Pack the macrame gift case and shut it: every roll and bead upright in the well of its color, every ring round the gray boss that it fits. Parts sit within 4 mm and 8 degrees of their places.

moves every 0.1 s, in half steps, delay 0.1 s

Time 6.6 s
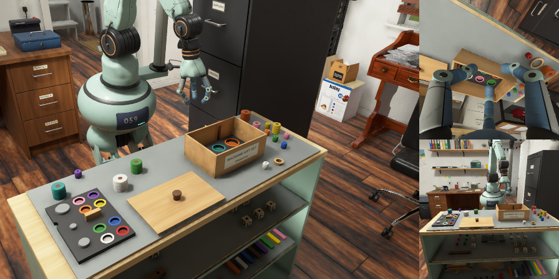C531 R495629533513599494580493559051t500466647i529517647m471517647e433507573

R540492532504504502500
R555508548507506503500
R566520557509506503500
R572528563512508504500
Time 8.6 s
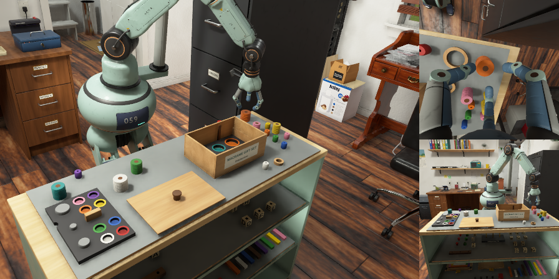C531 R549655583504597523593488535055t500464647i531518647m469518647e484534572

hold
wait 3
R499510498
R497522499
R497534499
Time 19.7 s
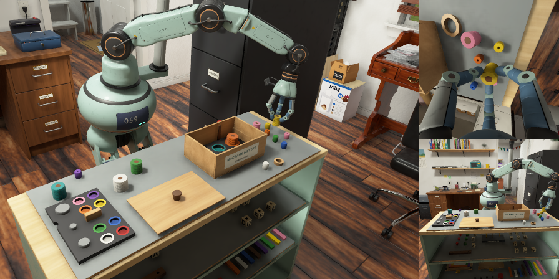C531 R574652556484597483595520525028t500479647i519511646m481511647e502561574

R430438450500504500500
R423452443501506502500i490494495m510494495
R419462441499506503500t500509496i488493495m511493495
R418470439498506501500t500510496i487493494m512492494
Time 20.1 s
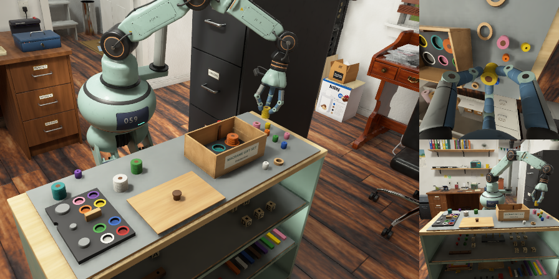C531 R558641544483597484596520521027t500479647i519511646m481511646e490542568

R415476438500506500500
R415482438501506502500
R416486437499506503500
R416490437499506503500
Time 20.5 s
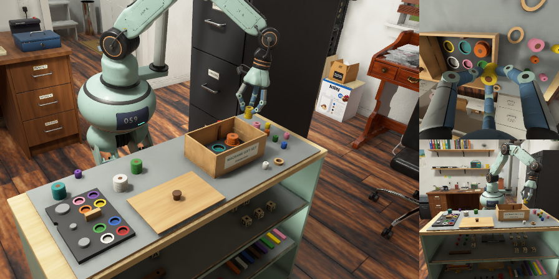C531 R539636531483597485597520517027t500479647i519511646m481511646e478531562

R414496437
R415502438500504500500t500509496i489493495m511493495
R415510438500506500500t500507497i491495496m508495496
R416522437498506501500
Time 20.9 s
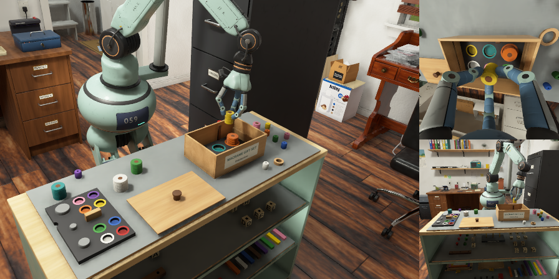C531 R520637517483597486597519514027t500479646i519511646m481511646e467525557

R425540444498504501500
R437552455498504501500t500508497i490494496m510494496
R459558470499504503500i489493495m511493495
R477556484t500510496i488492494m512492494
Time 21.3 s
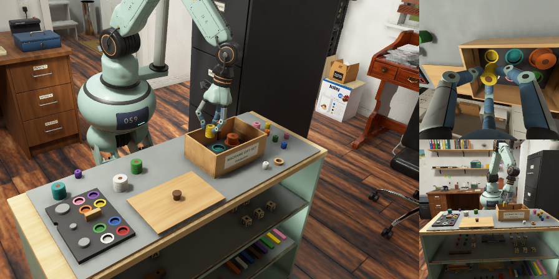C531 R508646508482597486597520511027t500479646i519511647m480511646e464525553

R490544492500502500500
R496526498
R500512500
R500504500
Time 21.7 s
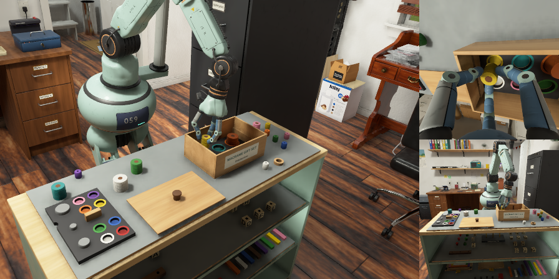C531 R505654506481597486597520510027t500479646i519511646m481511646e467530549

hold
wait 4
R500508500
R500516500502502499500
R498526501503506498500
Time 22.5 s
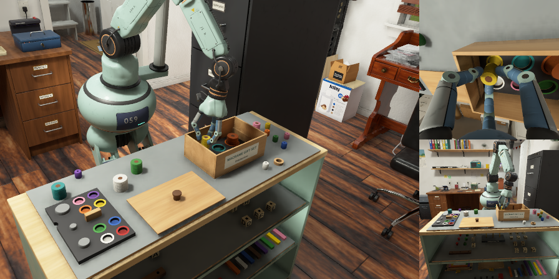C531 R505655506481597486598520510027t500479646i519511646m481511646e468530548

R498532501502506496500
R498530501502504496500
R498522501
R500520500
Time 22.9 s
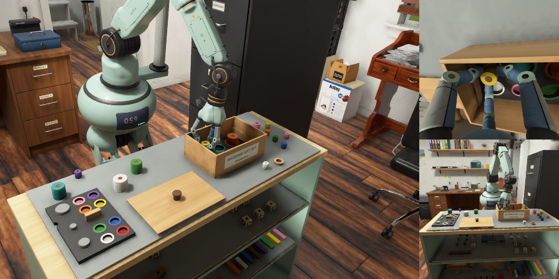C531 R505661507483598489598518506027t500479646i519511646m481511646e470533546

R500516500t500507497i490495495m509494496
R500510500t500502499i497498499m503498499
R500506500t500499500i501500500m499501500
Rt500497500i503501500m497502500
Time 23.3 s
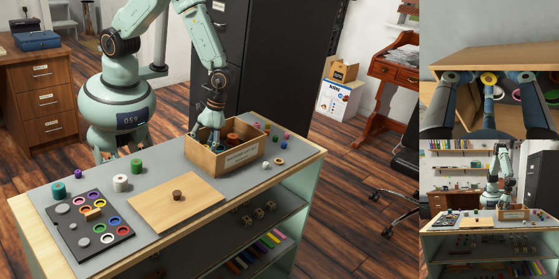C531 R505664507483598489598518506028t500479647i519511647m480511646e471535545

Rt500495500i504502500m496502500
hold
Rt500497500m499501500
R500498500i501501500
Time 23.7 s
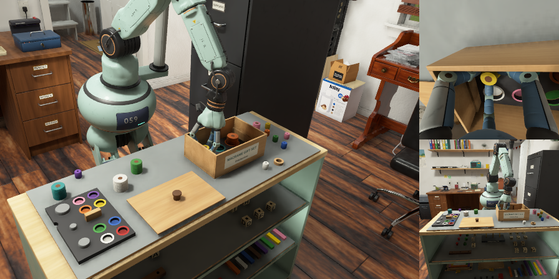C531 R505664507483598489598518506036t500474647i523512647m477513646e471535545

R500488500t500499500
R500474500
R498452501503502501500
R494436499504504500500t500495500i505503500m495502500
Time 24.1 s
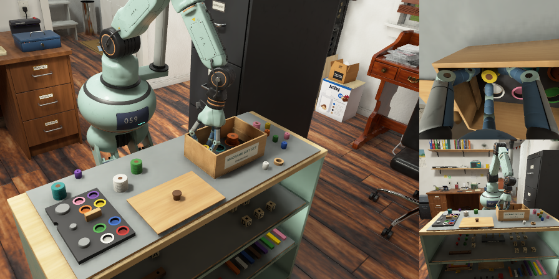C531 R505662506483598489598518506038t500473647i523513647m477514646e470533546

R482428490508508497500
R467428483511512495500m496502500
R448440472513514494500
R432462465513514494500
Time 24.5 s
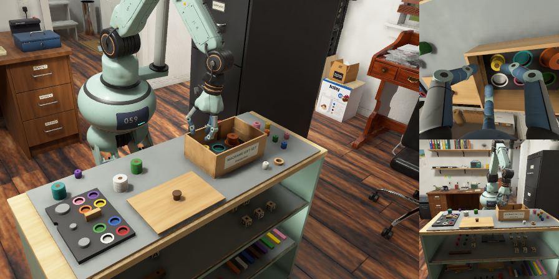C531 R500645504486599497599514500048t500468647i528516647m472516647e458524548

R418482458515516493500
R409498454516518492500
R407510453516518492500
R409520454516518492500
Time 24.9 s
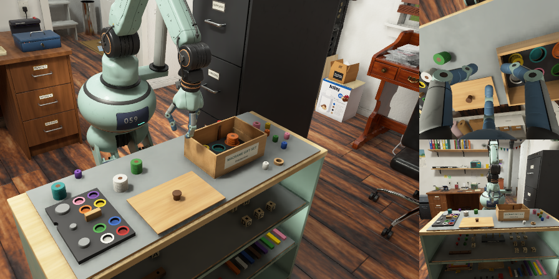C531 R482642495492599509599509489049t500468647i528516647m472516647e449523543

R409524454515518490500
R410526453513518491500
R414528456512516492500
R419532460511514491500
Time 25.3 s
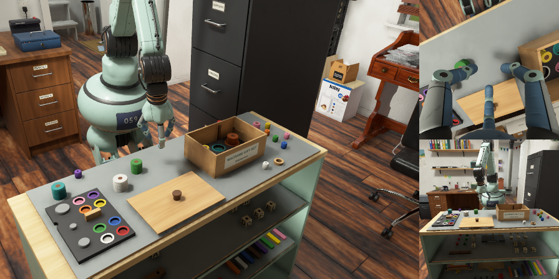C531 R463647486502598521597504477049t500468647i528516647m472516647e441527532

R437536469507512493500
R456538481505508497500
R477530491503504498500
R491522494502504499500
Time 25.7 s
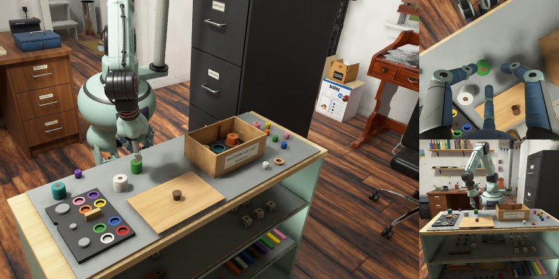C531 R451655480508596527595500469049t500468647i528516647m472516647e436533524

R498512497
R500504500
hold
hold
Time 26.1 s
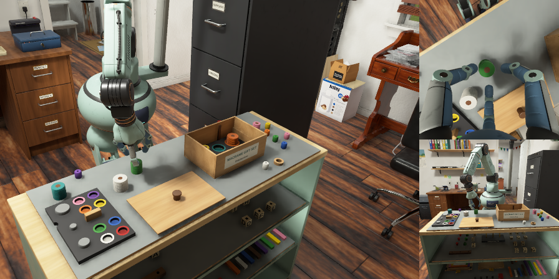C531 R450657480509596527595500468049t500468647i528516647m472516647e436534523

hold
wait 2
R498508501
R499518503
R499530503
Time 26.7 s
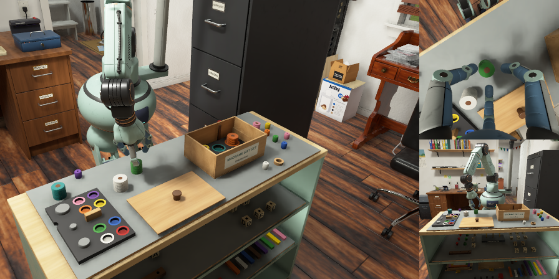C531 R450657480509596527595500468049t500468647i528516647m472516647e436534523

R499536503
R498532501
R498522501t500505500i495498500m504498500
R500512500
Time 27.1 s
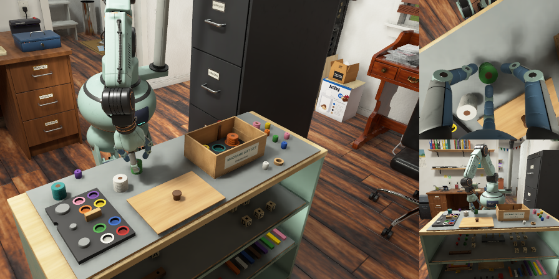C531 R450664480509596527595500468049t500468647i528516647m472516647e436538520

R500506500t500505500i495497500m504498500
Rt500505500i495497500m504498500
Rt500505500i495497500m504498500
Rt500501500i499499500m504498500
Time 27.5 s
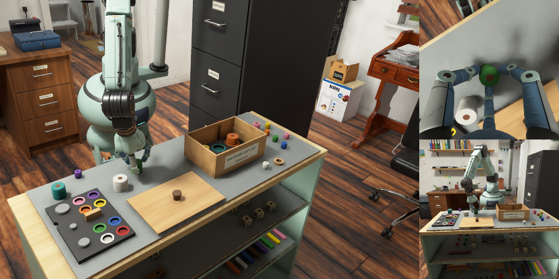C531 R450666480509596527595500468037t500474647i523513647m477513647e436539519

Rt500502499i498498499m501499499
Rt500506498i493495497m506497498
Rt500510497i488493495m510494496
Rt500508497i490494496m509495496
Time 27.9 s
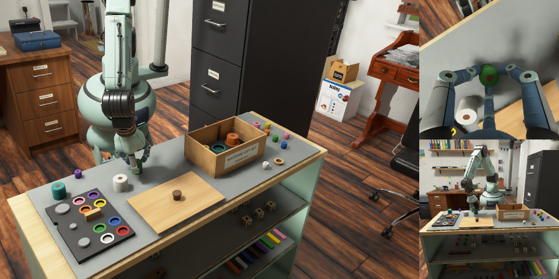C531 R450666480509596527595500468035t500475647i522513647m478513647e436539519

hold
hold
R500488500
R503474501
R510454505500504500500
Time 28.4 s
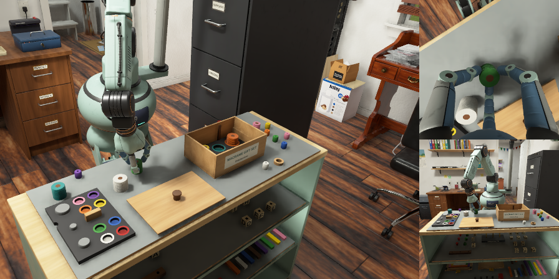C531 R450664480509596527595500468034t500476647i521513647m478513646e436537520

R521438510500508500500
R541428516500510500500
R561430525502510499500
R576440529502512499500
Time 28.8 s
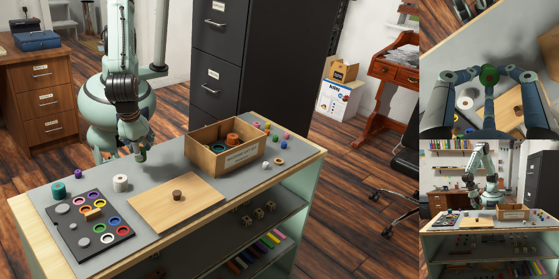C531 R457651483510596526593500462034t500476647i521513647m478513646e438529529

R586452533502512499500t500508497i490493495m509494496
R589464535502514499500t500509497i488493495m510493496
R592470536500514500500t500508497i490493496m509494496
R594476535500514500500t500509496i489493495m511494495
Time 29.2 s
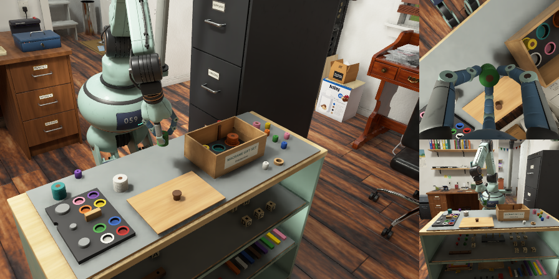C531 R475641490513596525588500453033t500476647i521513646m478512646e443524538

R598480537501514497500t500508497i491493496m510495496
R595484536501516497500i491494496m509495496
R595488536502516499500t500509497i490493496m510494496
R598492537502514499500t500510496i489493495m511493495
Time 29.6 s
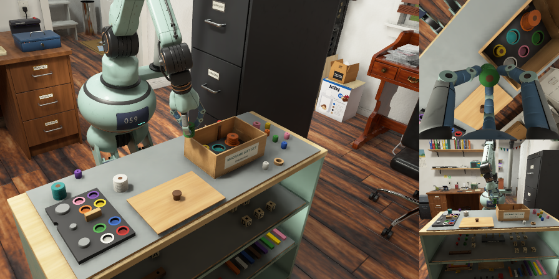C531 R496637498515596523583500444034t500476646i521513646m478513646e450524542

R598494537501514497500i488492495m512493495
R596498538499514498500
R593504537499514498500
R595514536501514497500
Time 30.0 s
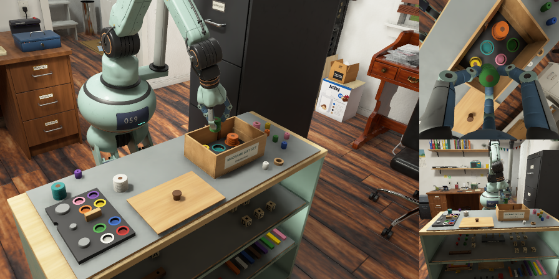C531 R517636506518596521576500435033t500476646i521512646m478513646e458526545

R594524535502514499500
R584540531502512499500
R570552526501510497500
R545558518499510498500
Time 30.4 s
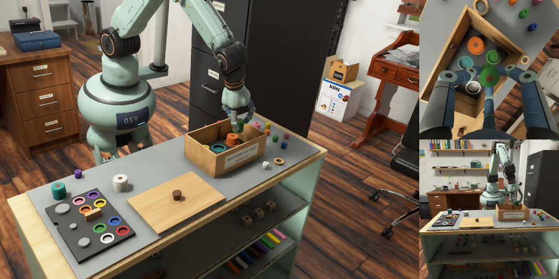C531 R535641513519596520570501429033t500476646i521512646m478513646e466531545

R525556510499508498500
R509540503
R503526501t500507498i492494497m508495497
R500512500500502500500
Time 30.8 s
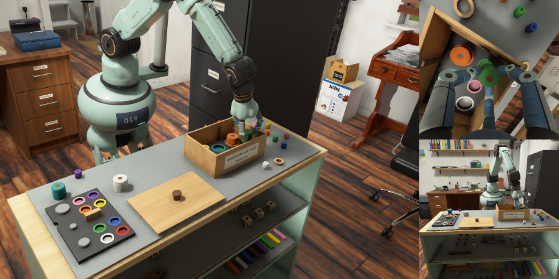C531 R542653515521596519567500425033t500476646i521512646m478513646e473538543

hold
hold
hold
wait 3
R500508500
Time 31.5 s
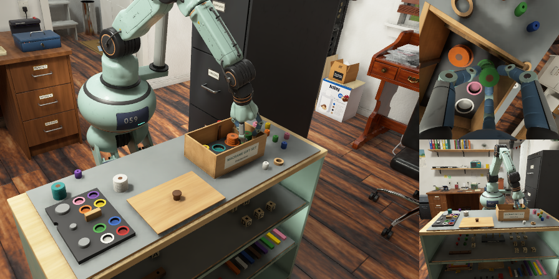C531 R542654515521596519566500425034t500475647i521512647m478513646e473538543

R500518500499502503500
R502528499499504506500
R502534499499504506500
R500532500498504504500
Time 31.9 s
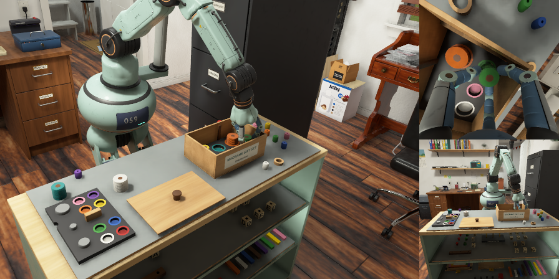C531 R542658515519597518565501424034t500475647i521512647m478513646e475540542

R499526498
R500518500
R500516500t500506498i494496498m506496498
R500512500t500502499i498499499m502499499
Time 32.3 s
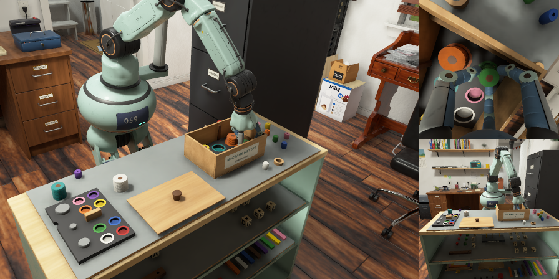C531 R542664515518597517564501423034t500475647i521512647m478513646e478544541

Rt500499500i501500500m499501500
R500502500t500497500i503501500m497502500
Rt500495500i504502500m496502500
hold
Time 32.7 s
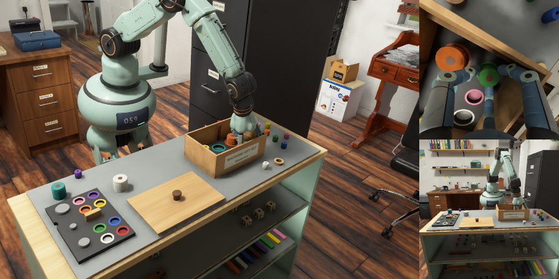C531 R542665515518597517563501423040t500472647i524514647m475514646e478545541

Rm499501500
R500496500
R500486500
R500474500m499500500
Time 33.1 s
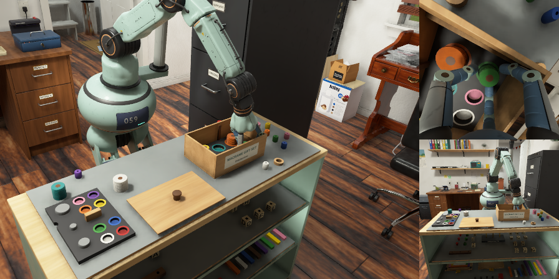C531 R542664515518597517563501423044t500469647i526515647m474515646e477544541

R498454501
R500434504498500501500t500501500m500499500
R505422516496498505500
R511418528494498506500m501500500
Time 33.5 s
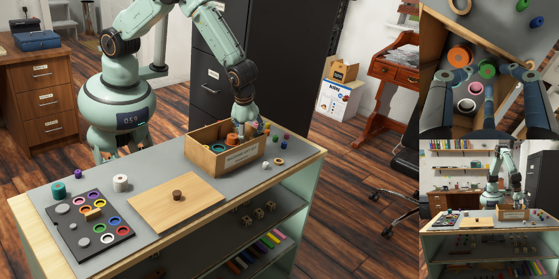C531 R542653516518597516564501423044t500470647i526515647m474515647e475539544

R518434546493498507500
R521458562494498509500
R529484581494498509500
R534504593492500510500
